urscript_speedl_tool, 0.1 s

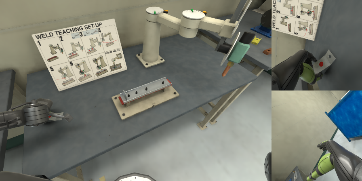R 517 136 195, 71 8 70, 70 -11 -71, 96, tips 15 -12 123, 21 106 124, 4 106 125, -13 107 122, -28 104 102. L -430 557 312, -53 85 -7, 14 0 -99, 20, tips 16 -23 124, 15 -73 125, 6 -43 71, -10 -40 63, -21 -39 57. Base. Head 10 50. Camera 584, 0 77 64, 100 0 0

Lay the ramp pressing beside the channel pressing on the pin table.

speedl(in_tool([0.000, 0.000, 0.000, 0.00, 0.00, 0.00]), a=5) # right
rq_move(0) # right
set_thumb([0.000, 0.000, 0.000]) # right
set_index([0.000, 0.000, 0.000]) # right
set_middle([0.000, 0.000, 0.000]) # right
set_ring([0.000, 0.000, 0.000]) # right
set_little([0.000, 0.000, 0.000]) # right
speedl(in_tool([-0.017, 0.000, -0.025, 0.00, 0.00, 0.00]), a=5) # left
rq_move(240) # left
set_thumb([0.000, 0.000, 0.000]) # left
set_index([0.000, 0.000, 0.000]) # left
set_middle([0.000, 0.000, 0.000]) # left
set_ring([0.000, 0.000, 0.000]) # left
set_little([-0.004, -0.001, -0.015]) # left
set_base([0.000, 0.000, 0.00])
set_head([0.00, 0.00])
